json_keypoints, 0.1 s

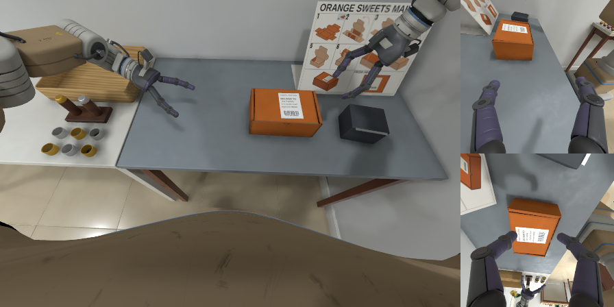R 502 -308 994, 2 31 -95, -100 -8 -5, 69, tips 0 -43 146, 0 42 147. L 475 171 939, -22 -87 -44, -97 15 20, 126, tips 0 74 146, 0 -74 147. Base. Head 3 63. Camera 87 3 1338, 45 2 -89, 4 -100 0
{"right": {"points": [499.7, -345.0, 1108.6, 546.0, -304.6, 996.4, 457.8, -311.7, 992.4], "thumb": [0.0, -42.8, 146.4], "index": [0.0, 42.3, 146.8]}, "left": {"points": [501.7, 275.6, 992.5, 404.1, 182.2, 954.1, 545.6, 160.7, 924.8], "thumb": [0.0, 74.5, 145.9], "index": [0.0, -73.9, 146.6]}, "base": [0.0, 0.0, 0.000], "head": [0.044, 1.103]}

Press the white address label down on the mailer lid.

{"done": true}
